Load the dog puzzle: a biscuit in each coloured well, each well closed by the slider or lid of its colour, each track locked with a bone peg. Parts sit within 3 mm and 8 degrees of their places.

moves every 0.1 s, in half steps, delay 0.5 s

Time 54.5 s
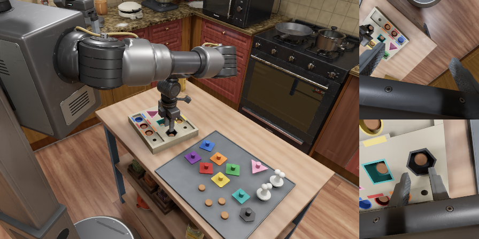C539 R496688461500600500552500415032e538588429 L420585465500600500408500539110e365496494

R550500389
R550500391
R549500393500502500500
R550502391
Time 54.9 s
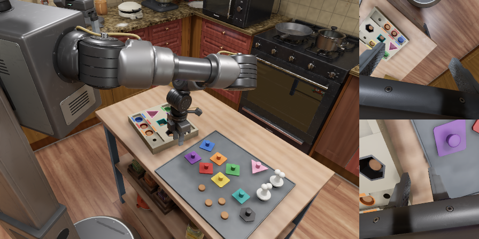C539 R506688439500600500552500415032e548586408 L419585465500600500408500539110e365496494

R546506396
R542510404
R532516428
R521520452
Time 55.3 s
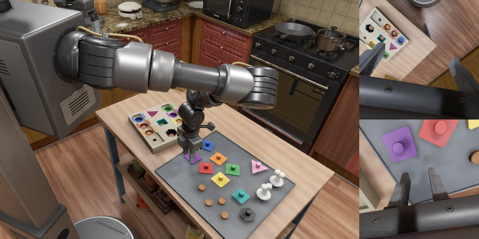C539 R517688418500600500552500414032e553582382 L419585465500600500408500539110e365496494

R513518474
hold
hold
R499500502
